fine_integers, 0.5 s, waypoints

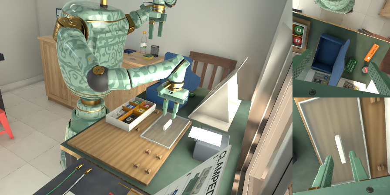R 567 -186 88, -1 0 -100, -100 8 1, 32. L 330 138 337, 0 0 -100, 0 100 0, 110. Camera 765 -920 519, -35 83 -44, 90 43 10
56689,-18553,8765,21229,-23076,-35,3172,33034,13801,33661,1,-31408,-6,11000

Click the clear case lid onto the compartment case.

56702,-18457,3626,21421,-22960,-31,3172,33017,13816,33661,3,-31413,-4,11000
